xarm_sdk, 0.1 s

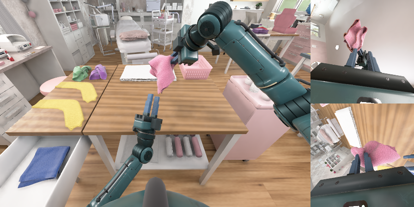R 605 -73 1101, 66 32 -68, -71 -1 -70, 13. L 497 7 986, 72 -19 67, -45 60 66, 30. Base. Head 0 40. Camera 114 0 1281, 77 0 -64, 0 -100 0
right.set_servo_cartesian([604.8, -73.1, 1100.7, -133.8, 12.7, -76.3])
right.set_gripper_position(103)
left.set_servo_cartesian([497.1, 6.9, 985.6, 44.8, 20.3, 55.7])
left.set_gripper_position(232)
base.move(0.0, 0.0, 0.0)
head.move(0.1, 40.1)

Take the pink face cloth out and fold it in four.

right.set_servo_cartesian([605.0, -73.2, 1101.0, -133.6, 12.7, -76.2])
right.set_gripper_position(59)
left.set_servo_cartesian([498.1, 6.4, 984.0, 44.5, 20.2, 55.6])
base.move(-0.3, 0.1, 0.0)
